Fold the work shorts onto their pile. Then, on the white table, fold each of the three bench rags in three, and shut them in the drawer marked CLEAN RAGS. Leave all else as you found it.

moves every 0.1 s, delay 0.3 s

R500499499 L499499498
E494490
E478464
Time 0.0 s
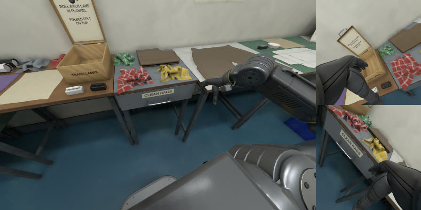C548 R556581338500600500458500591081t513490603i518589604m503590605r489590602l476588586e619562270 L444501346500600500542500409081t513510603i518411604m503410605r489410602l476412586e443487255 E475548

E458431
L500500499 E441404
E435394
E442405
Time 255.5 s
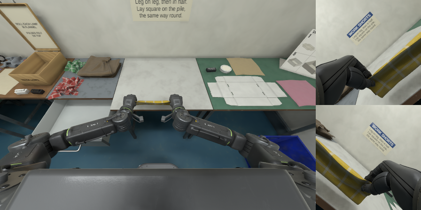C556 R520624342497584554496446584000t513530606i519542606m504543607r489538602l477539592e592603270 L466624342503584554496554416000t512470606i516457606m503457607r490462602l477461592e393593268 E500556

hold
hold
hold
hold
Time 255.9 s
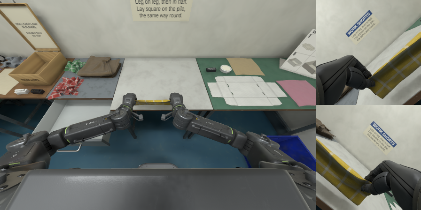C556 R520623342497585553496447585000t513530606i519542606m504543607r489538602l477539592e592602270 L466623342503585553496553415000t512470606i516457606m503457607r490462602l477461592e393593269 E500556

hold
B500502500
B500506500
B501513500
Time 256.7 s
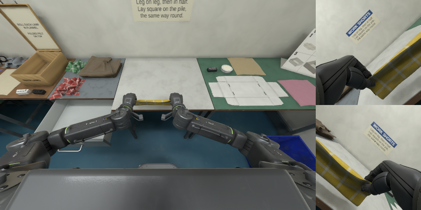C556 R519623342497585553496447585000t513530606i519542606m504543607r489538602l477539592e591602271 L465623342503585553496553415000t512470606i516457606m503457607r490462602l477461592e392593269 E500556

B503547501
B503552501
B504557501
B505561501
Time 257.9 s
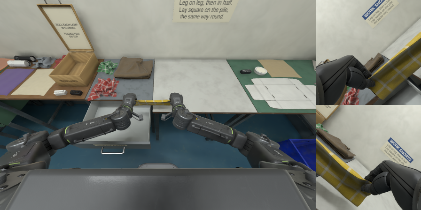C556 R519623342497585553496447585000t513530606i519542606m504543607r489538602l477539592e592602270 L466623342503585553496553415000t512470606i516457606m503457607r490462602l477461592e393593269 E500556

B504565501
B505561502
B504557502
B504553501
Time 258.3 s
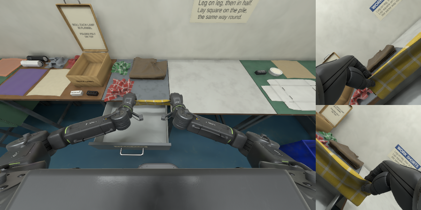C556 R520623342497585553496447585000t513530606i519542606m504543607r489538602l477539592e593602270 L466623342503585553496553415000t512470606i516457606m503457607r490462602l477461592e394593269 E500556

B503548500
B503542501
B502536501
B502529501
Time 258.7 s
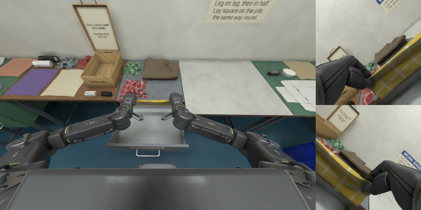C556 R520623342497585553496447585000t513530606i519542606m504543607r489538602l477539592e593602270 L466623342503585553496553415000t512470606i516457606m503457607r490462602l477461592e394593269 E500556

B501522500
B501515500
B501508500
hold
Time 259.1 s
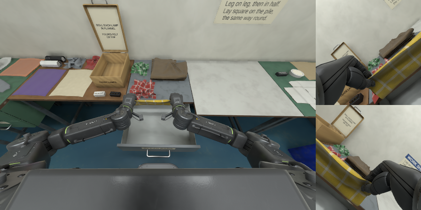C556 R520623342497585553496447585000t513530606i519542606m504543607r489538602l477539592e593602270 L466623342503585553496553415000t512470606i516457606m503457607r490462602l477461592e394593269 E500556

hold
hold
hold
hold
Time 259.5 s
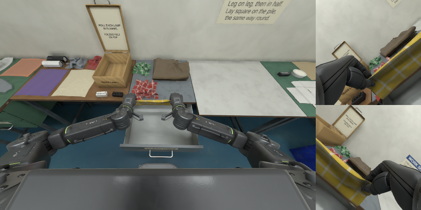C556 R520623342497585553496447585000t513530606i519542606m504543607r489538602l477539592e593602270 L466623342503585553496553415000t512470606i516457606m503457607r490462602l477461592e394593269 E500556

R503505499 L503505500
R507511499 L507511500
R512520499499501500500 L512519501499501500500
R515526499 L516526501
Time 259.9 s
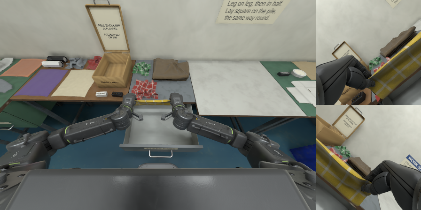C556 R520623342497585553496447585000t513530606i519542606m504543607r489538602l477539592e593602270 L466624342503585553496553415000t512470606i516457606m503457607r490462602l477461592e394593269 E500556

R516531500499502499500 L517531502499502500500
R516534500 L517534502499502501500
R516535500e504502491 L516535502e519515503
R516536500e504501492 L516536502e520515503
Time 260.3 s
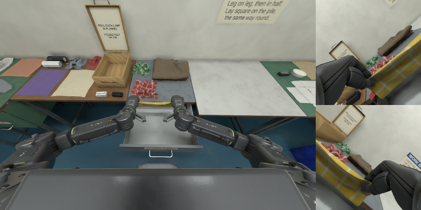C556 R524631342498585552497448585000t513530606i519542605m504543607r489538602l477539592e594603267 L470631343504585552495552415000t512470606i516457606m503457607r490462602l477461592e398597269 E500556

R515537501 L516536502e521515502
R514537502 L514537503e521515501
R511537503499500500500 L511537503e519513500
R507537504 L507537505
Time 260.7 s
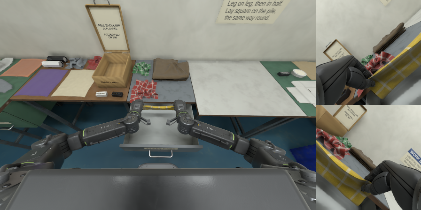C556 R529643343499585552497448585000t513530606i519542605m504543607r489538602l477539592e596604264 L475643344504586552493552415000t512470606i516457606m503457607r490462602l477461592e404602270 E500556

R504536507 L504536508499500500500
R502536511499500500500 L501536511498500500500
R501536513498500500500 L500536512497500500500
R500535512497500500500 L500535512497500500500
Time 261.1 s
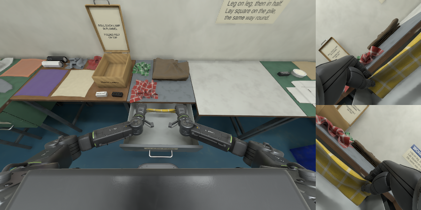C556 R531655344499586551498449586000t513530606i519542605m504543607r489538602l477539592e593606262 L478655346504586551493552415000t512470606i516457606m503457607r490462602l477461592e410607270 E500556

R500530509496500500500 L500530509497500500500
R500523506496500500500 L500523506497500500500
R500514503 L500514503
hold
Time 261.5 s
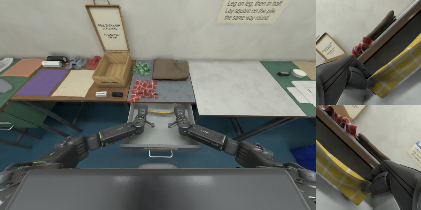C556 R532666348499587549498451587000t513530606i519542605m504543607r489538602l477539592e588609264 L478666350503587549493549413000t512470606i516457606m503457607r490462602l477461592e416609270 E500556

hold
hold
hold
hold
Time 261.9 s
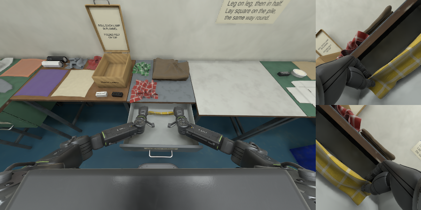C556 R532670349499588547498453588000t513530606i519542605m504543607r489538602l477539592e586610264 L478670351504588547493547412000t512470606i516457606m503457607r490462602l477461592e418610271 E500556

hold
R500500496499500500500 L500500496499500500500e498497503
R500500493498500500500 L500500493497500500500e496497502
R500502488496500499500 L499502488495500500500
R500504484494500499500e506497499 L500504484494500500500
R500506481493500499500e506497499 L500506482493500501500
R500508481492500500500 L499507481492500501500
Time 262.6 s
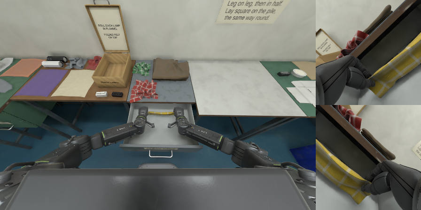C556 R532670348499589545498455589000t513530606i519542605m504543607r489538602l477539592e587610264 L478670349504589545493545411000t512470606i516457606m503457607r490462602l477461592e417609271 E500556

R500509482492500500500 L499509482492500501500
R500511483492500500500 L499511483492500501500
R499514484492500500500 L500514484492500500500
R499516486493500500500 L500516486493500500500
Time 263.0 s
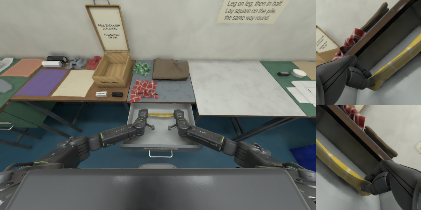C556 R532673342499593538497462593000t513530606i519542605m504543607r489538602l477539592e588609263 L478673343503593537493537408000t512470606i516457606m503458607r490462602l477461592e415609270 E500556

R500516491494500500500 L500516491494500500500
R500515497 L500515497
R501512506 L500512506
R500508513501500500500 L500508513501500500500
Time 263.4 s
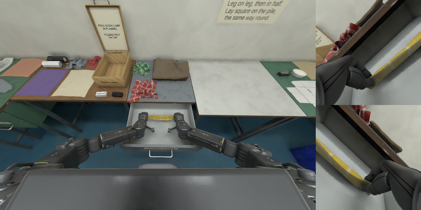C556 R531678337499595530497470595000t513530606i519542605m504543606r489538602l477539592e588609262 L478678339502595530493530405000t512470606i516457606m503458607r490462602l477461592e416610269 E500556

R500504518503500500500 L500504518503500500500
R500502519504500500500 L500502519504500500500e510499509
R501501517504500500500 L500501517504500500500e509499509
R500500513504500500500 L500500513504500500500
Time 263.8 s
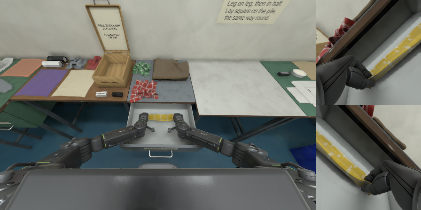C556 R532681341499595530498470595000t513530606i519542605m504543606r489538602l477539592e585610264 L478681342503596529493530405000t512470606i516457606m503458607r490462602l477461592e419611270 E500556

R500499508
hold
hold
hold
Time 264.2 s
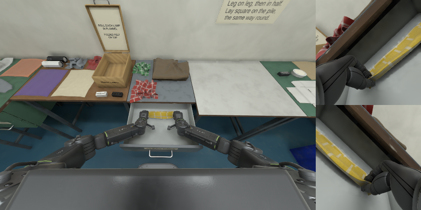C556 R532681345499594534498466594000t513530606i519542605m504543606r489538602l477539592e583611265 L478681347502594533493533406000t512470606i516457606m503458607r490462602l477461592e421611272 E500556

hold
R500499499t501518493i498491496m500495497r500502500l499502500 Lt502481493i501509496m501506496r499498500l499498500
Rt500506497i499502500m500504499r499510501l498508501 L500499499t501493497i502498500m500496499r499493500l498491501
R500498497t500493499i500516502m500511499r500517501l498520501 L500498498t500508499i502486500m500485500r499481501l498482501
R500497496t500487499i499515500m500516499r499519500l500519500 L500497497t500513499i501483500m501484499r500482501l500477500
R500496495t500485500i499517499m500515500r501513500 L500497496t500516499i500484499m501486498r500484500l501487499
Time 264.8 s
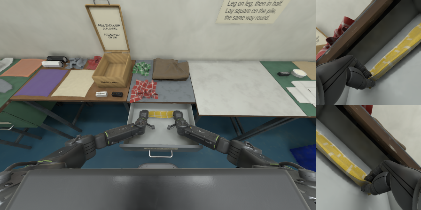C556 R532681346499594534498466594000t513530606i519542605m503543606r489539602l477540592e583611265 L478681347502594534493534406000t513469606i517457606m503457607r489461602l477460592e421611272 E500556

R500496495499500500500t500492500i499509499m500509500r501508499 L500496495t500509500i500492500m501493499r501492499l501494499
R500497494i499504500m500503500l501504499 L500496494499500500500t500503500m500497500l501498499
R500497492498500500500e505496501 L500496493
R499496490e506496500 L500496491498500500500i500501500r500499500
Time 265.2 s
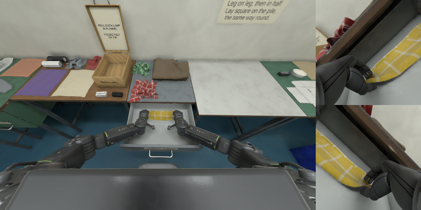C556 R532680345499594534498466594028t513519605i518559606m503560605r489559603l476560592e584611265 L478681346502594534493534406029t513481604i518440605m504441605r489441603l476439592e421611271 E500556

R500495489 L500496489
R500495487499500500500 L500495487498501500500
R500493487498500500500 L500494486
R499490487 L499490486
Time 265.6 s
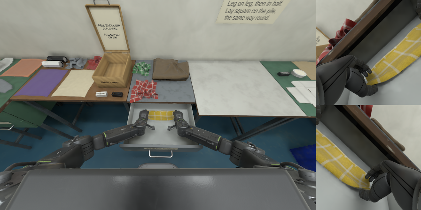C556 R532680342499595533498467594031t513518605i517561606m503561605r490561602l477563592e585610264 L478680344502595533493533406031t513483605i518439606m503439605r489439602l477437592e419610271 E500556

R499487487 L499487487
R500482488 L499481489
R500477490501500500500 L500477490
R500472492 L500472492501500500500e487493500
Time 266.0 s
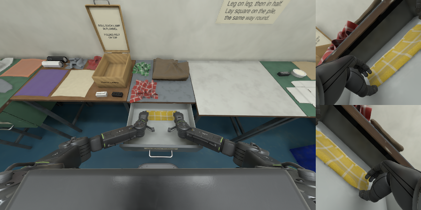C556 R532677339499595531498469595031t513518605i517561606m503561605r490561602l477563592e588609263 L478677340503595531492531405031t513483605i518439606m503439605r489439602l477437592e416610269 E500556

R500470494503500500500 L500471494502500500500e487493501
R499473496 L500473496503500500500e489493502
R499478497503500500500 L499478497
R500485498 L500485498502500499500
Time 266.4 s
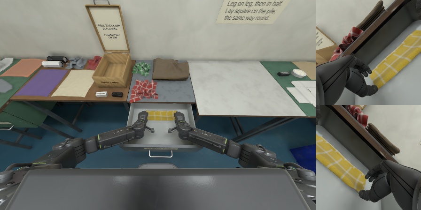C556 R532670336499595532498468595031t513518605i517561606m503561605r490561602l477563592e592607261 L478670337503595531492532405031t513483605i518439606m503439605r489439602l477437592e411608268 E500556

hold
hold
hold
hold
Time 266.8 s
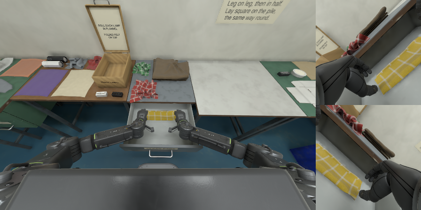C556 R532663335499594534498466594031t513518605i517561606m503561605r490561602l477563592e595606261 L478663336503594534492534406031t513483605i518439606m503439605r489439602l477437592e409607269 E500556

R497495500502499500500t500498500i500502500m500502500r500502500l500502500 L499493499502500500500
R495490501503498500500t500493500i500508500m500507500r500508500l500506500 L499485499503499500500
R490483502506497500500t500487500i500513500m500512500r500513500l500513500 L497476499506499500500
R486479503508496500500t500484500i500516500m500516500r500516500l500515498e499499505 L494469500508499500500
R482478505509496501500t500486500i500513500m500513500r500513500l500511497 L491469501510500500500
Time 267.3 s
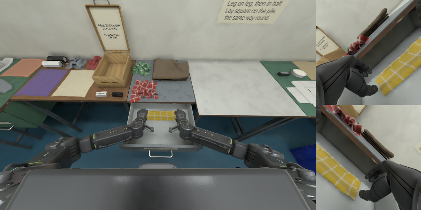C556 R531662335499594535497465594033t513517605i517562606m503562605r490562602l477564592e595606261 L478662336503594535492535407031t513483605i518439606m503439605r489439602l477437592e408606268 E500556

R479479506509495501500l500506498 L488471502510500500500
R476482508509495501500 L485475503510501499500
R474483511509494501500 L480478505510501499500e481487495
R471485513509494501500 L475481508511502499500
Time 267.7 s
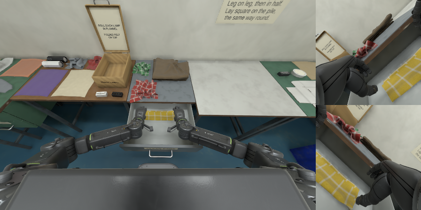C556 R527656337497590543494457590067t513500605i518579606m503579606r490580602l477579590e594606262 L476653337503590543493543410031t513483605i518439606m503439605r489439602l477437592e405605267 E500556

R469486515509494501500 L472484511511502499500
R469489517509495501500 L472488512511502499500
R469492518509495502500 L472492514510502499500
R469495519508495502500e476506515 L474496516510502499500
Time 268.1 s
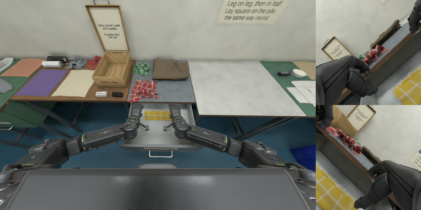C556 R518651341493586551489449585070t513497605i518581606m503580605r490581602l477582589e589608265 L470646339505585552492553415031t513483605i518439606m503439605r489439602l477437592e398601265 E500556

R469497520508495502500e474505516 L476499518509501500500
R470498521507496502500 L479501521509501499500
R471498523507496502500 L481503523508501499500
R476500524506497501500 L485505524508501499500
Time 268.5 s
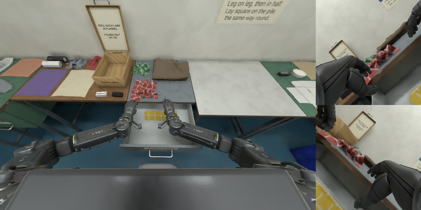C556 R508648347489581558485441579070t513497605i518581606m503580605r490581602l477582589e581610269 L461643345507579561491562422031t513483605i518439606m503439605r489439602l477437592e394598263 E500556

R481502524505497501500 L489508524506501500500e508503509
R487506522 L494510520
R493508517 L497510515502500500500
R497506510 L499506509
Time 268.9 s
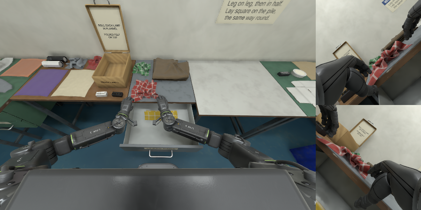C556 R499648355486576563483435574070t513497605i518581606m503580605r490581602l477582589e573611274 L455644352508573568491569428031t513483605i518439606m503439605r489439602l477437591e395598264 E500556

R499503505501500500500 L500503504
hold
hold
hold
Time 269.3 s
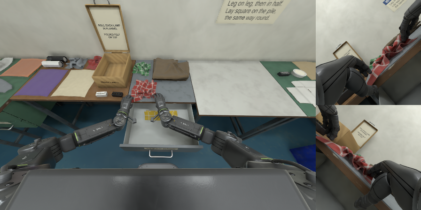C556 R497650360484575565482434573070t513497605i518581606m503580605r490581602l477582589e569611275 L454647357509571570491570430031t513483605i518439606m503439605r489439602l477437592e398599265 E500556

hold
R501501498 L500501499
R501503498 L501503500
R501506497 L501505500
R501506498500500501500 L501506500501501500500
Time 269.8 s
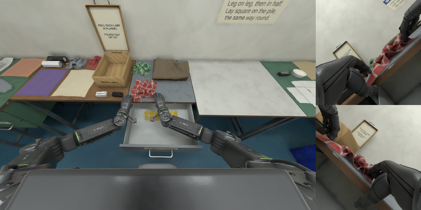C556 R497651361485574565482433572070t513497605i518581606m503580605r490581602l477582589e568611276 L454648358509571570491570430031t513483605i518439606m503439605r489439602l477437591e398599266 E500556

R502507498 L501506500
R502506498 L501506499
hold
R501502498
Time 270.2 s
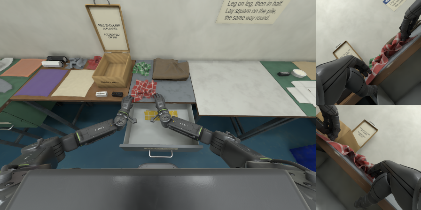C556 R497652360484574565482433572070t513497605i518581606m503580605r490581602l477582589e568611275 L454649358509571570491571430031t513483605i518439606m503439605r489439602l477437592e399600266 E500556

hold
hold
Ri500499499
hold
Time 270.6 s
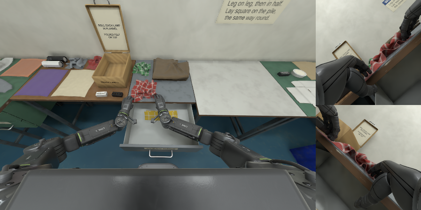C556 R497654360484574565483433572071t513497605i518582606m503581605r490581602l477582589e567612275 L454651358509570570491571430031t513483605i518439606m503439605r489439602l477437591e399601266 E500556

hold
L500500500
R500501499
R500501498500501500500 Li500500499
R500502497 L501501500499499500500m500501499
R501501495i500499501
R502501492i500498501 L500500498
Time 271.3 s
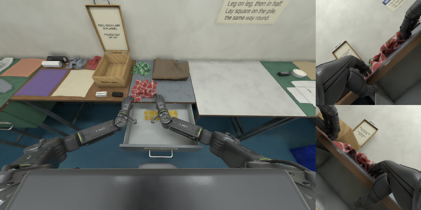C556 R497654360484574565483433572071t513497605i518581605m503582605r490581602l477582589e567612275 L454651358509570570491571430031t513483605i518439605m503438605r489439602l477437591e399601266 E500556

R503500489m500497500 L500500497
R503500485e508501495 L500500496i499501501
R504500482i500496501 L501500494
R504500479i500496501m501496500 L501500493m500503501
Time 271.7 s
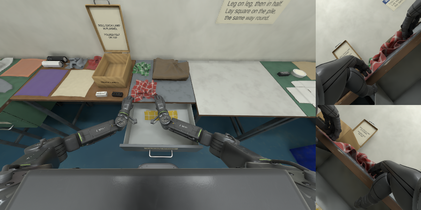C556 R497654358484574565483433572073t513497605i518583605m503583605r490581602l477582589e568612273 L454651358509571570491571430032t513483605i518438605m503438605r489439602l477437591e399601266 E500556

R505501480i500496501 L501500494
R504501483 L501500495i500503499
R502501489i500495501m500497500 L500500496m500504499
hold
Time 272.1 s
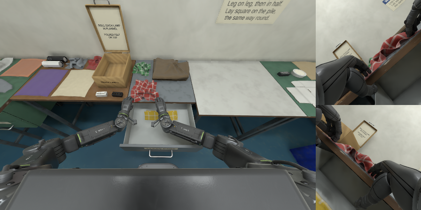C556 R498654352485574565483433572072t513497605i518582605m504582605r490581602l477582589e571613271 L454651356509571570491571430033t513483605i517438606m503437606r489439602l477437591e399601265 E500556

R501501497i500495500 Li501502500
Rm499497500
hold
Ri500499500 Li500501500m500503499
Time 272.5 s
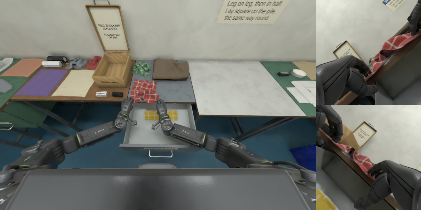C556 R499654350484574565483433572070t513497605i518580606m504581605r490581602l477582589e572614269 L454651356509571570491571430031t513483605i517439605m503438606r489439602l477437591e398601265 E500556

Ri500501500m500497501
R501500500t500502500i500496500m500495501r500498500 Lt500497500i500504500m500505500r500503500l500503500
R501497501500500500500t500504500i500495500m500494501r500495500l500498501 L501498500501501500500t500495500i500506500m500505500r500505500l500506500
R500495502501500500500t500504500m500495500 L501495501502501500500t500495500r500505500
R499494504503500500500t500504500i500495500m500495500r500495500l500497501 L501495503503501500500t500495500i500507500m500500499r500505500l500505500
R498494506504500501500t500504500i500495500m500495500r500495500l500496502 L502495504t500495500i500507500r500505500l500505500
R498494508505501501500t500504500i500495500m500495500r500495500 L502495505503500499500i500507500r500505500l500505500
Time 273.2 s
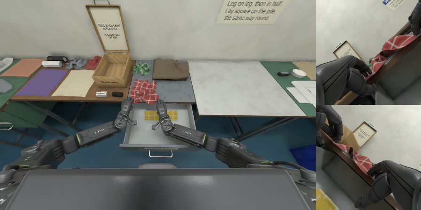C556 R499654350484574566483433572064t513500605i518574605m503580605r490578602l476581589e573613269 L454650356509570570491571430026t513479605i518441606m503441606r489442602l477441592e398601265 E500556

R498494509506501502500t500504500i500495500m500495500r500495500l500494501 L502496504503500500500t500496500i500507499r500505500l500505500
R498495509506502502500t500504500i500495500m500495500r500495500l500493501 L501497503503500500500t500495500i500508499r500505500l500505500
R498496509505501501500t500504500i500495500m500495500r500495500l500494500 L501497501i500507500r500505500l500505500
R497496508505501501500t500504500i500495500m500495500r500495500l500495500 Lt500495500r500505500l500505500
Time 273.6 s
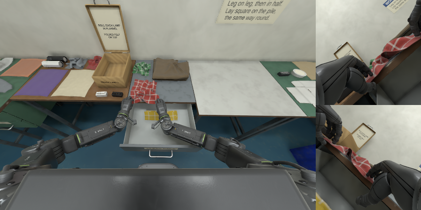C556 R498652352484571569484430569053t513505605i518568605m504573605r490572602l476577591e571613270 L454649357510568572491573432017t513474605i518449606m503440605r489448602l477447592e399601265 E500556

R498496508504501501500t500504500i500495500m500495500r500495500l500495500 L500498499501500500500t500495500i500507499r500505500l500505500
R498496506504501501500t500504500i500495500m500495500r500495500l500494500 L500498497t500495500i499508498r500506500l500505500
R499496505504501501500t500504500i500495500m500495500r500495500l500495500 L500498496501500500500t500495500r500506500l500505500
Rt500504500i500495500m500495500r500495500l500495500 Lt500493500i499504499r500506500l500505500
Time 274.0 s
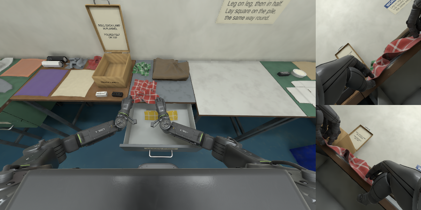C556 R497651355484567573486425565043t513509605i518562605m504567605r490566602l477568592e568614271 L454648358510567574491574434009t513469605i518455606m503440605r489454602l477453592e399601265 E500556

R500497501502501500500t500505500i500495500m500495500r500495500l500495500 Lt500494499i500504499r500498500l500501500
R500497500502501500500t500505500i500495500m500495500r500495500l500495500 Lt501489496i499508497m500502500l500497500
Rt500505500i500494500m500495500r500495500l500495500 Lt502482493i498512495m500505499r500498500l500497500
R501497499501501501500t500505500i500494500m500495500r500495500l500495500 Lt503479492i498513494m500506499
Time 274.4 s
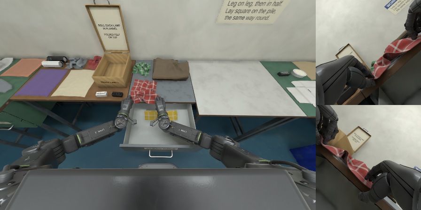C556 R497650357484564575487423562032t513514605i518556605m504561605r490560602l477562592e567614271 L454648357510566574491575435007t512468606i518457606m503440605r489461603l477459592e399601264 E500556

R501497499501501501500t500506500i500494500m500495500r500495500l500495500 Lt504481493
R501497499t499506500i500494500m500495500r500495500l500495500
R501497498501501500500t499506500i500494500m500495500r500495500l500495500
Rt500506500i500493499m500495500r500495500l500495500
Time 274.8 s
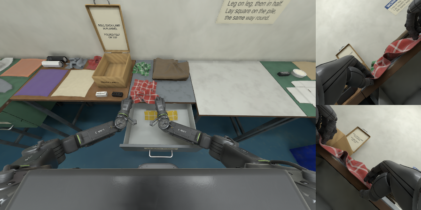C556 R497649357485563576488422561020t513520605i518549606m504555605r490554602l476556592e567614271 L454648357510566574491575435001t509464605i516456606m503445604r489458603l477456592e399601264 E500556

R501498497t500506500i500492498m500495500r500495500l501495500
R502498497t500506500i500493498m500495500r500494500l501495500
R502498497t500506500m500494500r500494500l500495500
Rt500506500i499498500m500494500r500494500l500495500
